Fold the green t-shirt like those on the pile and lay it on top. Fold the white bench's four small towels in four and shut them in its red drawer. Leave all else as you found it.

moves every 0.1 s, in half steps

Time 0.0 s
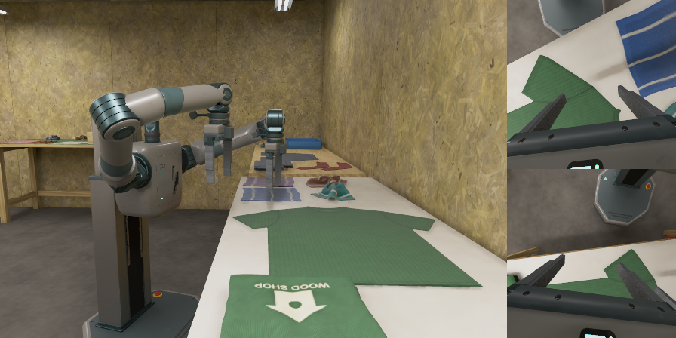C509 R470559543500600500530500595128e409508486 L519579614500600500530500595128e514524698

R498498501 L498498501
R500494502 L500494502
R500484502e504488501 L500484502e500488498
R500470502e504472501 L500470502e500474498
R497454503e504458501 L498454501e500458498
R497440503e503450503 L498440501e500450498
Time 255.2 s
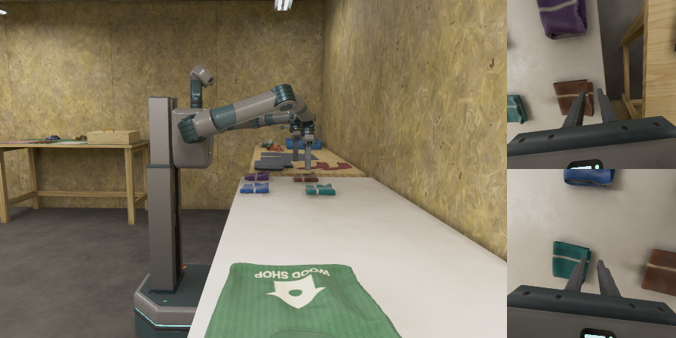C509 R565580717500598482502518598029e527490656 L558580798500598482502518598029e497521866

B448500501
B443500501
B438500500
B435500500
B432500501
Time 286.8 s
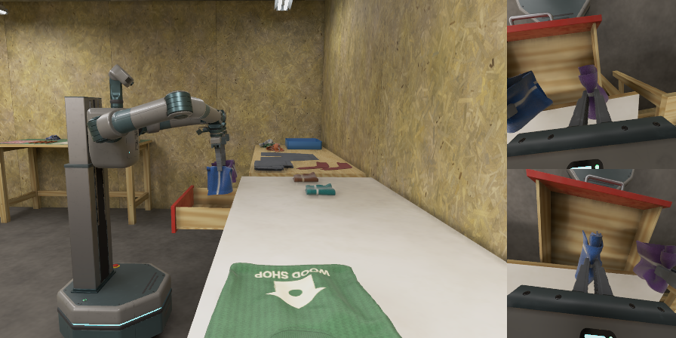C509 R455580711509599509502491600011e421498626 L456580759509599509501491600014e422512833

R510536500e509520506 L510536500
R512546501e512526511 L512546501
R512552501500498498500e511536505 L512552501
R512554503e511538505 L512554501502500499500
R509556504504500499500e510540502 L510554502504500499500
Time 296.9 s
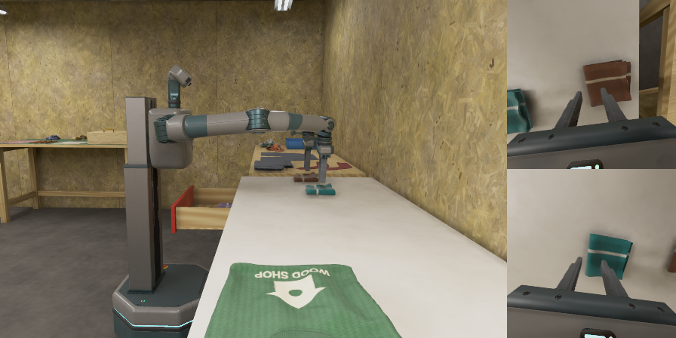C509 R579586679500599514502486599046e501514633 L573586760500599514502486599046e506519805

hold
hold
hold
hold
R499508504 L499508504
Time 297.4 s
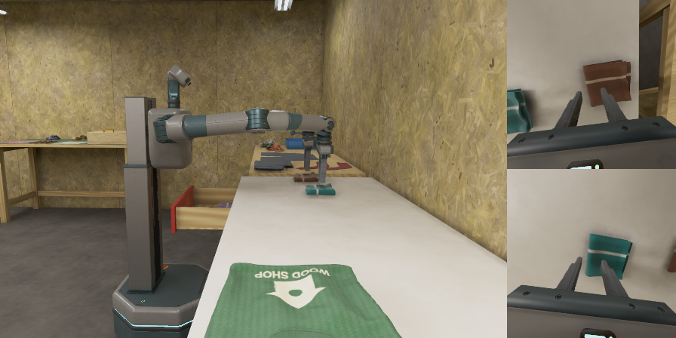C509 R579586679501599514502486599046e501514633 L573586760501599514502486599046e506519805

R498516510 L498518508502500500500
R499530514502498500500 L499530512
R502540517 L501540513504500501500
R503546513 L501546511
R501548511 L500548508
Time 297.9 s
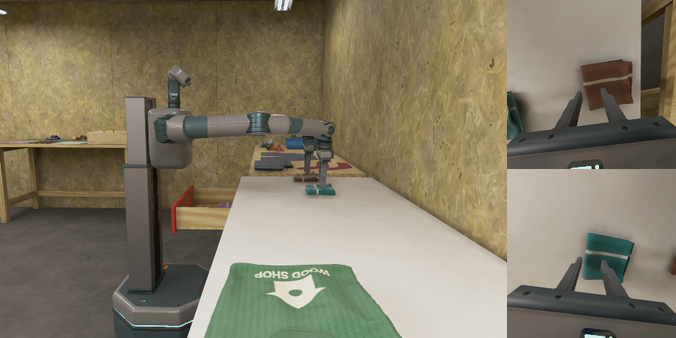C509 R580592681500599515502485599046e502518635 L573593762500599515502485599046e506523805

R499550506 L499548506
R497548505 L499546504
R495540503 L497540503
R498530501 L498530501
R498516500 L498516501
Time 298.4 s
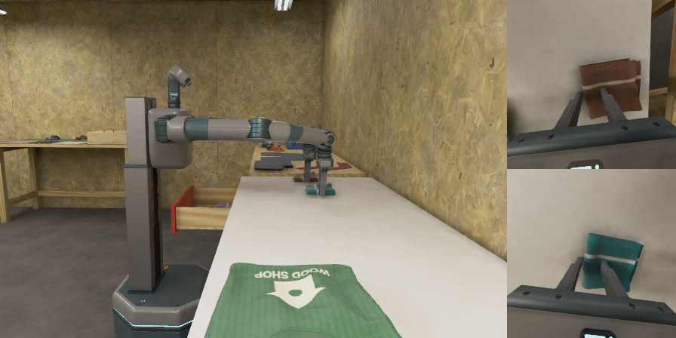C509 R580602682500599515502485599046e502524636 L573602763500599516502484599046e506528805

hold
hold
R499504504506500500494 L499504504504500499494
R500502506510500500486 L500502506511500499486
R500502508515500500500 L500502508515500500500
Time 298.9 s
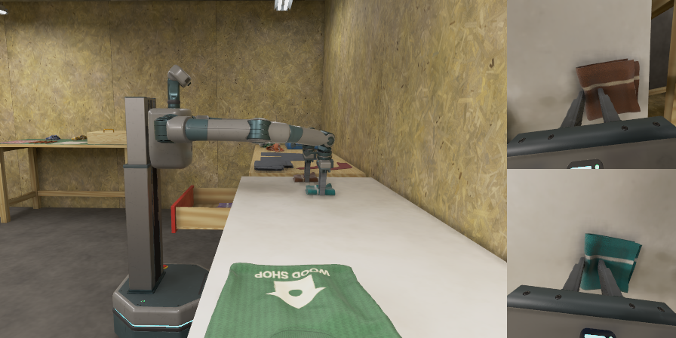C509 R580603683500598518502482598033e502525636 L573603763500598518502482598033e506529804

R500504510516500500490 L500504510518500500490
R499504512519500499500 L501502513518498500490
R499504512521500499490 L499504512521500499490
R499502514521500499490 L500502515519500499490e505496462
R497502512518500500493 L499502514519500499492
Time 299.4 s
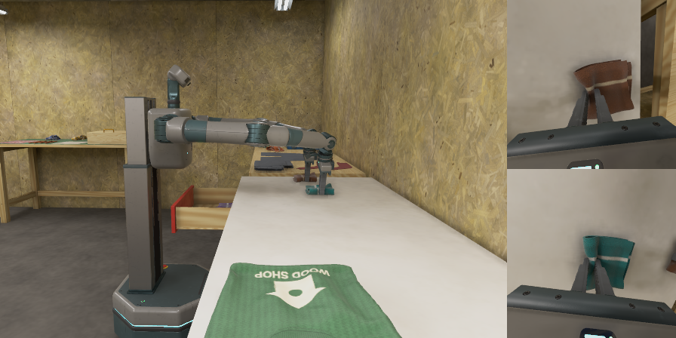C509 R580603685500595531501469595015e501528632 L574603765500595531502469595017e507528797

R497500512515500500500 L499500514515500500500
R497502512512500501500 L499502512513500499500
L498502510
hold
hold
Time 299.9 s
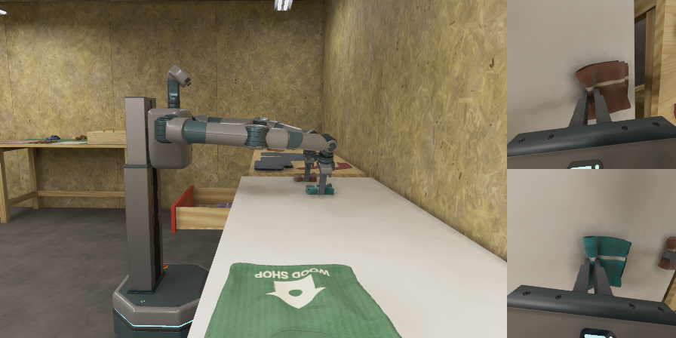C509 R580602686500592539501461592011e500530630 L574602766501592539502461592014e507527794

R497502503500500500495
hold
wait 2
R495486505498500500500 L499486506498500501500
R496466507496500501500 L498468510496500501500
R497442514492500500500 L499444514492500500500
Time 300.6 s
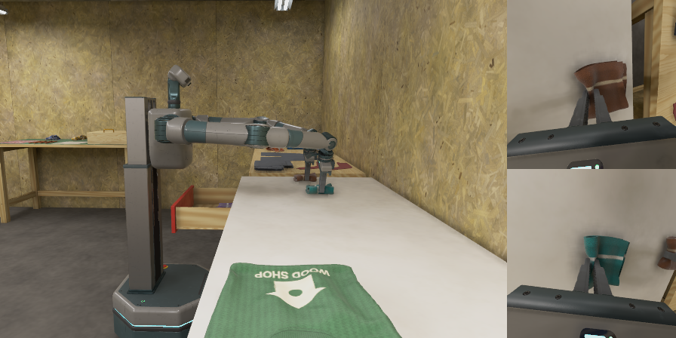C509 R580600687500593537501463593009e500529630 L574600767500593537502463593014e507526795

R496424517485500500500 L498428516488500499500
R497412522482500500500 L497418520484500500500
R494410523477500500500 L494416523479500501500
R490410524475500500500 L493418519477500502500e488458547
R480410524475500502500e506428551 L487418511477500502500e488460540
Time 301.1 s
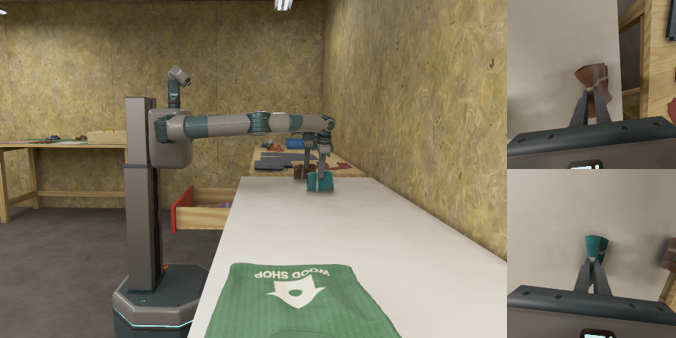C509 R579582691500597524501476597009e502517637 L573583771500597525502475597014e505518806

R464418520477500500500 L473420501479500501500
R450428518481500501500 L456424495481500501500
R438450517487500501500 L447440491485500500500
R432470518491500502500 L439460489489500501500
R425484520 L433478487
